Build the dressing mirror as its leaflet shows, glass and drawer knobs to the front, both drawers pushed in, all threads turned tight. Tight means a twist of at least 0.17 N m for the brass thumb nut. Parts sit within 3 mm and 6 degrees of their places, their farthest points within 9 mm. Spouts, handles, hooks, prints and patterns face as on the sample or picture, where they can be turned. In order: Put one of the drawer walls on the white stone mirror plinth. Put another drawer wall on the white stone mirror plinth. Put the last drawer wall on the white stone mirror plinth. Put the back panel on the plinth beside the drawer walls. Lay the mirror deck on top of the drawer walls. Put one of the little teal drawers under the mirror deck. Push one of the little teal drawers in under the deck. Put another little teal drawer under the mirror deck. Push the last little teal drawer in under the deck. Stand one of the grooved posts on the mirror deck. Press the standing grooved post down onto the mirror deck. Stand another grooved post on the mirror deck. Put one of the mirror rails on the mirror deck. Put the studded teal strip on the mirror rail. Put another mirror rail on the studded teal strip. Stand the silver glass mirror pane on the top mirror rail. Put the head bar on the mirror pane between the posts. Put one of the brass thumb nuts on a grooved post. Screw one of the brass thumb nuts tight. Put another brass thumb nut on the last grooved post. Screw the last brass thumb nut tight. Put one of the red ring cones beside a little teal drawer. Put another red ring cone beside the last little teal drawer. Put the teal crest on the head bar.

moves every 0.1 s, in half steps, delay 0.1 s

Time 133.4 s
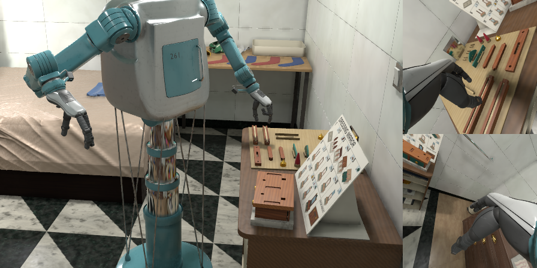C523 R415630543500600501577500436096t515488623i521606624m504606625e370610617 L575686737506600501416504554029t515484625i515423625m507457574e521588790

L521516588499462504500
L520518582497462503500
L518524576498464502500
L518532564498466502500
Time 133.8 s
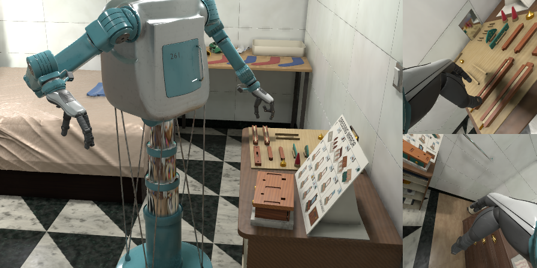C523 R415630543500600501577501436096t515488623i521606624m504606625e370610617 L580689756502600500404502529029t515484625i515423625m507457574e515589791

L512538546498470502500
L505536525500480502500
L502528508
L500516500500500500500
